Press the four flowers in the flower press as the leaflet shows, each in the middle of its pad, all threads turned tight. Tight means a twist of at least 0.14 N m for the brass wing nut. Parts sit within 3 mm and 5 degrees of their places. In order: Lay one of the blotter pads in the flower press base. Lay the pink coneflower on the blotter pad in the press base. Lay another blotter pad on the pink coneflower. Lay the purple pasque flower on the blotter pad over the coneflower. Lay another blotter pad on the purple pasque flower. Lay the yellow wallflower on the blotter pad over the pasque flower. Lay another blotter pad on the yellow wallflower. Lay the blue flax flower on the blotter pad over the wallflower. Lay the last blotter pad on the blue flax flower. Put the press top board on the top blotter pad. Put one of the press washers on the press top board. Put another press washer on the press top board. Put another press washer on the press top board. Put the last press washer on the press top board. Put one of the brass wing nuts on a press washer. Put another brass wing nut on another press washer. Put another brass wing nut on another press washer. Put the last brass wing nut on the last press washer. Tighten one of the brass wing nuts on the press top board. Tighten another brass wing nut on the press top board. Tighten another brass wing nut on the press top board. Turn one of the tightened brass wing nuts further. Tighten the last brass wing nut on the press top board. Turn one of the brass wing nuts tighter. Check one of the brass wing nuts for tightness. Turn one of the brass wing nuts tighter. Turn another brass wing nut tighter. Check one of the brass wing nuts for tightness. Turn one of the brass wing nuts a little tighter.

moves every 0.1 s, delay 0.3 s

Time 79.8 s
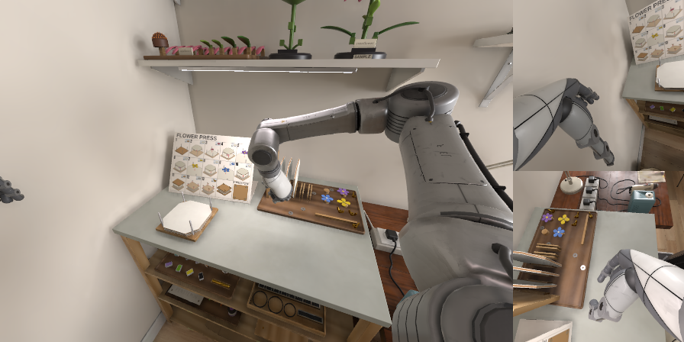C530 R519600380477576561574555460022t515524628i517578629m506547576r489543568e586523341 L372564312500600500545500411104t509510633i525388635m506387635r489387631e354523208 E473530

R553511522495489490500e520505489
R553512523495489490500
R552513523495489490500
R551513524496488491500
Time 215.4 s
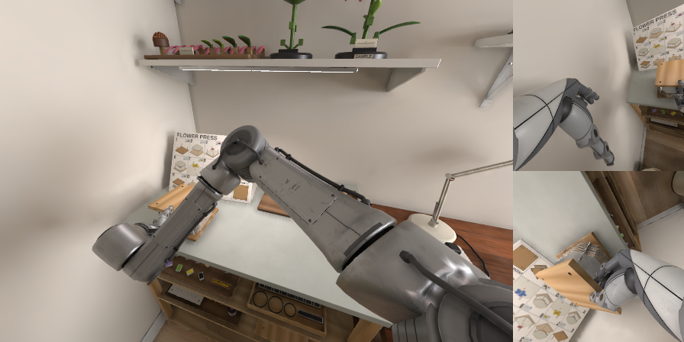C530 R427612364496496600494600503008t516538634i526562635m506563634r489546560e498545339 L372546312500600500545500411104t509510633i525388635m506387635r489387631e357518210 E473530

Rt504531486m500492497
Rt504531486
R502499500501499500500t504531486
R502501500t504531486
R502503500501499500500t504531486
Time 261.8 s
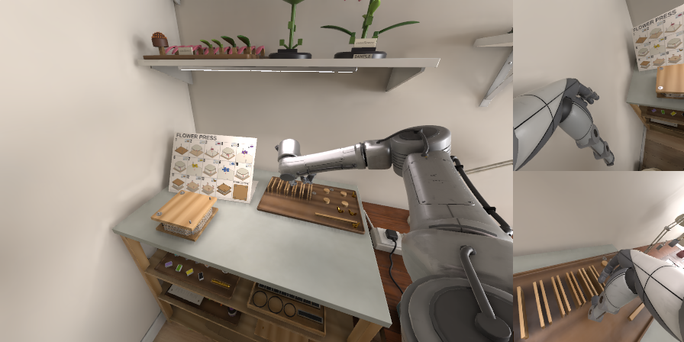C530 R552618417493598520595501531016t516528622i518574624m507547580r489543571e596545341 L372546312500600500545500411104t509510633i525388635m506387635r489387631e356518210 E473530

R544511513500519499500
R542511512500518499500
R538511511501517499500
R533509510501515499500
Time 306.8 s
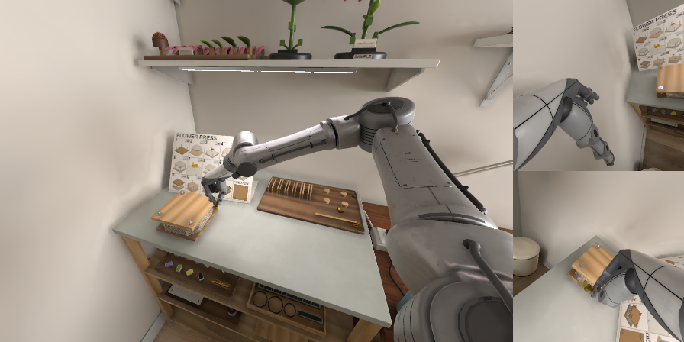C530 R463606370500600499402501520000t518545633i518558635m507549568r489546560e574531348 L372546312500600500545500411104t509510633i525388635m506387635r489387631e356518210 E473530

R477505494501505502500t504537479
R487503496501503502500t504537479
R495501498t504537479
R499501499t504537479
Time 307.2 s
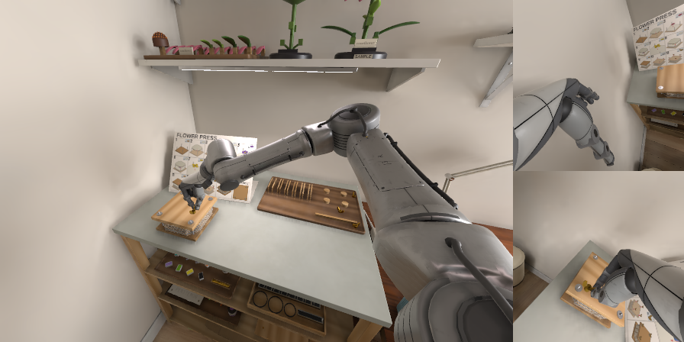C530 R447608367497600500405497530000t518545633i518558635m507549568r489546560e560535351 L372546312500600500545500411104t509510633i525388635m506387635r489387631e356517210 E473530

Rt504537479
R501499500t504537479
Rt504537479
Rt504537479
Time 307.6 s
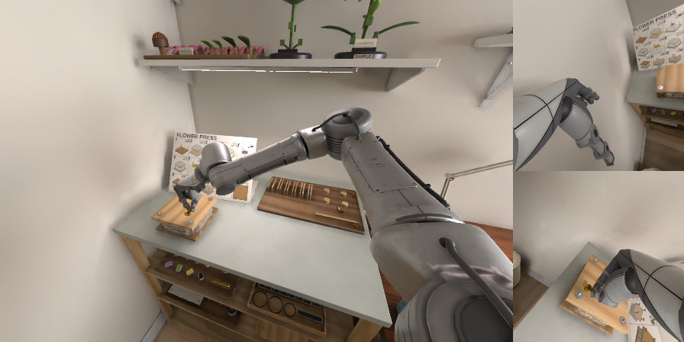C530 R444609366496600501405496532000t518545633i518558635m507549568r489546560e557538352 L372546312500600500545500411104t509510633i525388635m506387635r489387631e356517210 E473530

Rt504537479
Rt504537479
Rt504537479
Rt504537479
Rt504537479
R503500500t504537479
Rt504537479
Rt504537479
Rt504537479
Rt504537479
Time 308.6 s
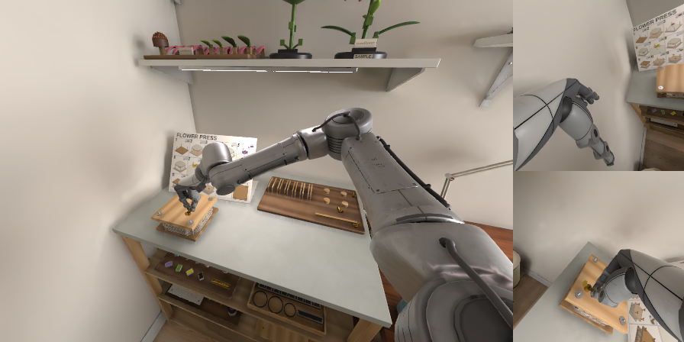C530 R444609367496600501405496532000t518545633i518558635m507549568r489546560e557538352 L372546312500600500545500411104t509510633i525388635m506387635r489387631e356517210 E473530

Rt504537479
R501502498t504537479
R501505497501500501500t504537479
R501509497t504537479
R501510497501500501500t504537479
R501509498t504537479
R501507499t504537479
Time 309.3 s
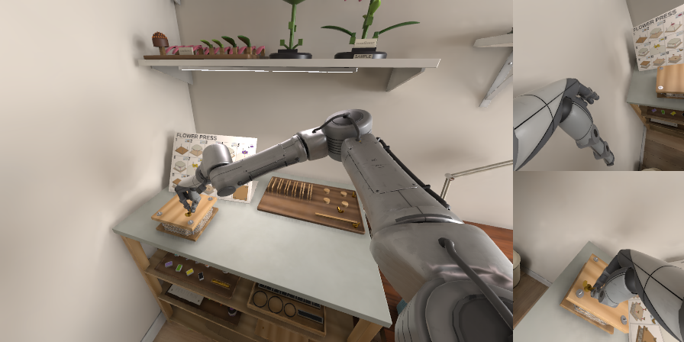C530 R444610366495600502405495531000t518545633i518558635m507549568r489546560e557539352 L372546312500600500545500411104t509510633i525388635m506387635r489387631e356517210 E473530

R502506500t504537479
R501504500t504537479
Rt504537479
R500500500t504537479
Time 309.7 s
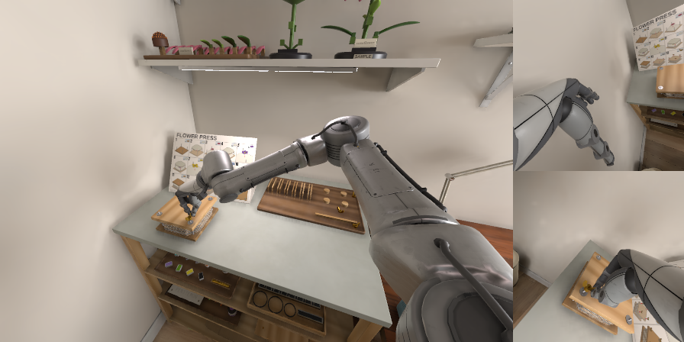C530 R444614366495600502405494531000t518545633i518558635m507549568r489546560e558543353 L372546312500600500545500411104t509510633i525388635m506387635r489387631e356517210 E473530

Rt504537479
R500500498t503537479
Rt503537479
R501499497t503537479
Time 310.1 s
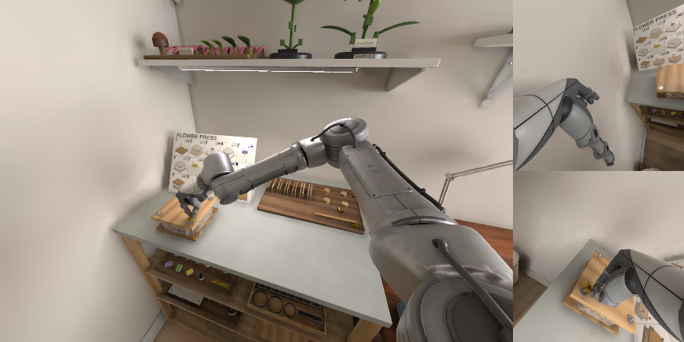C530 R444615366495600503405494531000t518545633i518558635m507549568r489546560e557544353 L372546312500600500545500411104t509510633i525388635m506387635r489387631e356517210 E473530

R502499497t503537479
R503500498t503537479
R503500499t503536479
R503500499t503536480
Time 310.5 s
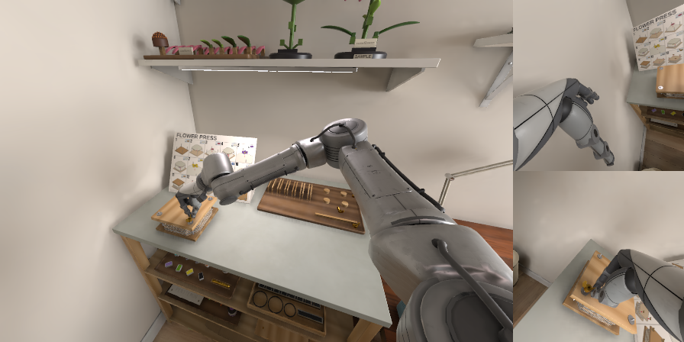C530 R444615366495600503405494531000t518545633i518557635m507549568r489546560e557544353 L372546312500600500545500411104t509510633i525388635m506387635r489387631e356517210 E473530

R503499500t503536480
R502499501t503536480
R501500501t503536480
R500500500t503536480
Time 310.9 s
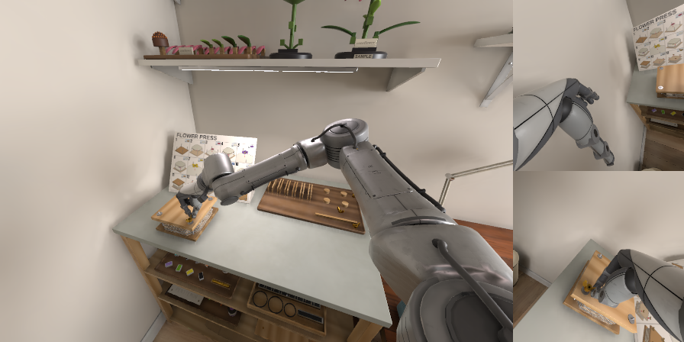C530 R445615365494600503405494531000t518545633i518558635m507549568r489546560e558544353 L372546312500600500545500411104t509510633i525388635m506387635r489387631e356517210 E473530

Rt503536479i508460473
R501500499t503537479
Rt503537479
R502501498500501500500t503537479
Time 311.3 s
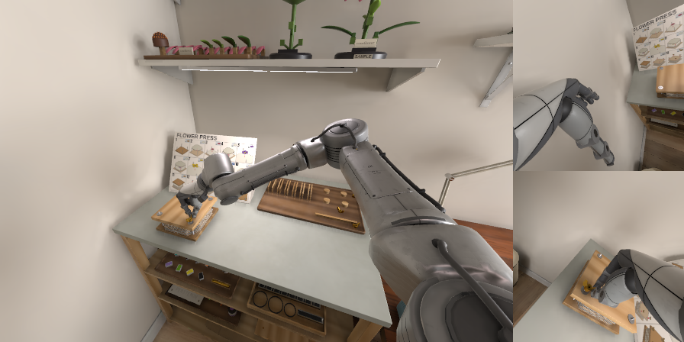C530 R444616366495600502405494531000t518545633i518557635m507549568r489546560e558544353 L372546312500600500545500411104t509510633i525388635m506387635r489387631e356517210 E473530

R502501499500505500500t503537479
R503501498500510500500t503536480e499506501
R503501498500514500500t503536480
R503501498500517500500t503536480
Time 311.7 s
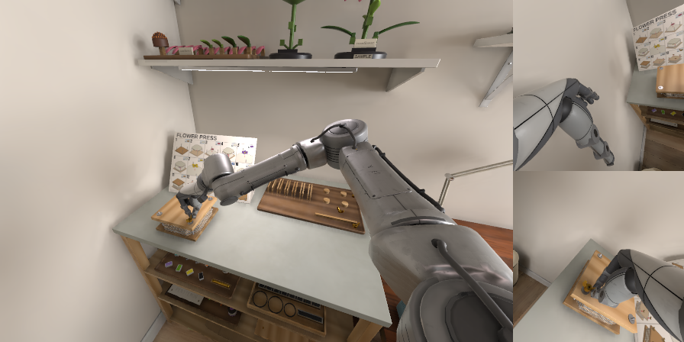C530 R444616366494600503405494532000t518545633i518557635m507549568r489546560e558545353 L372546312500600500545500411104t509510633i525388635m506387635r489387631e356518210 E473530

R504501497500519500500t503537479
R504500497500520500500t503537479
R503500497500520500500t503536480
R503500497500519500500t503536480e487503501
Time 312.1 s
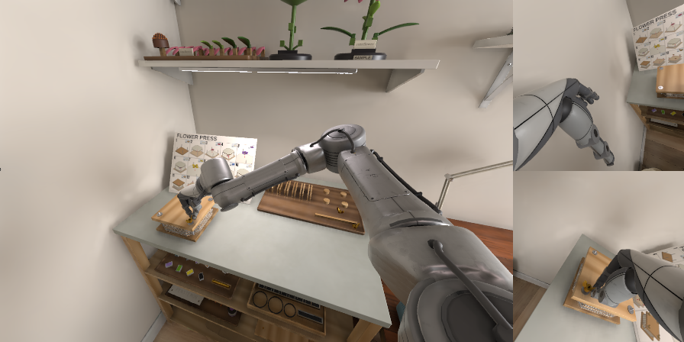C530 R445616366495600504413494549000t518545633i518557635m507549568r489546560e557548354 L372546312500600500545500411104t509510633i525388635m506387635r489387631e356518210 E473530

R503500496500519500500t503536480
R503500496501519499500t503536480
R502499496500519499500t503536480
R502499497500518500500t503536480
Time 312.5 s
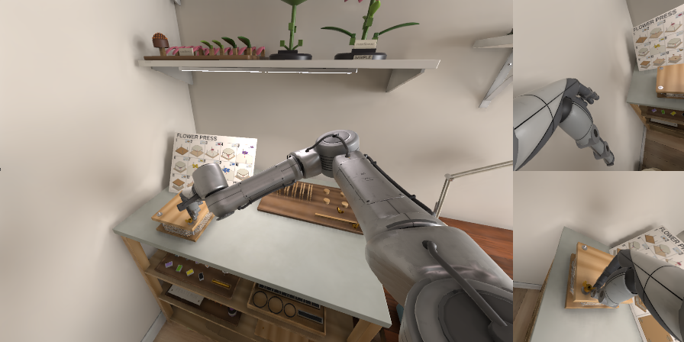C530 R446617365496600505430494571000t518545633i518557635m507549568r489546560e554551354 L372546312500600500545500411104t509510633i525388635m506387635r489387631e356518210 E473530

R502497497500511500500t503536480
R501495498t503536480
Rt503536480
Rt503536480
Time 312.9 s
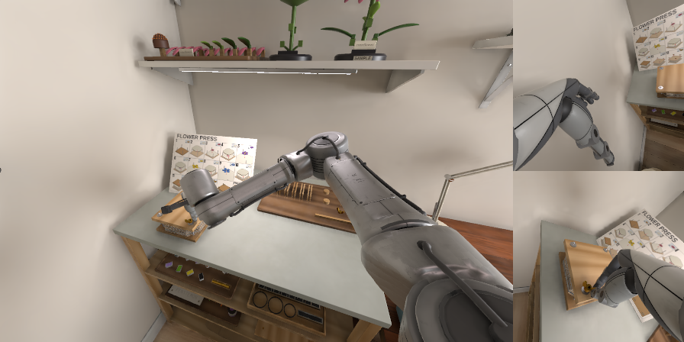C530 R447617364497600506452494588000t518545633i518557635m507549568r489546560e548553354 L372547312500600500545500411104t509510633i525388635m506387635r489387631e356518209 E473530

Rt503537480
Rt503536480
Rt503536480
Rt503537480
